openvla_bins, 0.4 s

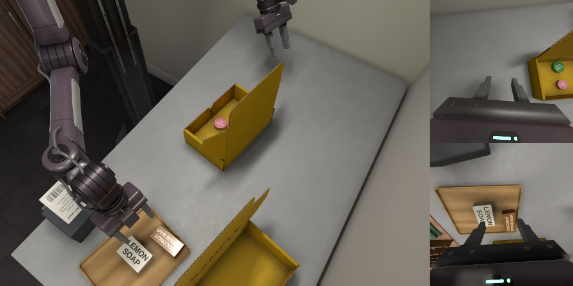R -191 205 729, 20 61 77, 64 -67 37, 71. L 208 -300 943, 35 78 51, -76 56 -33, 44. Base. Camera 834, 1 -50 -87

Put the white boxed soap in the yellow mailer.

114 163 116 128 128 128 164 128 129 127 128 128 128 103 128 128 128
